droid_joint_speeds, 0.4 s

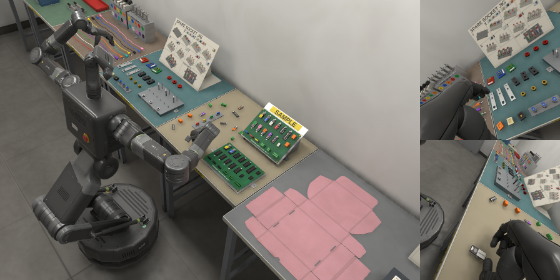R joints 41 97 -40 117 124 -60 -60, 346 -350 27, 0 0 -100, 32 95 0, 11, tips 18 28 107, 18 66 107, 7 43 74, -9 40 66, -21 39 59. L joints 116 92 -66 116 93 -95 24, 359 431 237, 0 0 -100, -100 0 0, 96, tips 15 12 123, 21 -106 124, 4 -106 125, -13 -107 122, -28 -104 102. Torso joints 215. Base. Camera -560 -1250 1346, 53 47 -70, 70 -71 5

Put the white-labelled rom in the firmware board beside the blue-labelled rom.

[-0.08, 0.03, -0.14, 0.08, -0.03, 0.20, -0.07, 0.88, 0.000, 0.000, 0.000, 0.000, 0.000, 0.000, 0.000, 0.000, 0.000, 0.000, 0.000, 0.000, 0.000, 0.000, 0.000, 0.00, 0.00, 0.00, 0.00, 0.00, 0.00, 0.00, 0.00, 0.000, 0.000, 0.000, 0.000, 0.000, 0.000, 0.000, 0.000, 0.000, 0.000, 0.000, 0.000, 0.000, 0.000, 0.000, 0.000, 0.000, 0.000, 0.000]
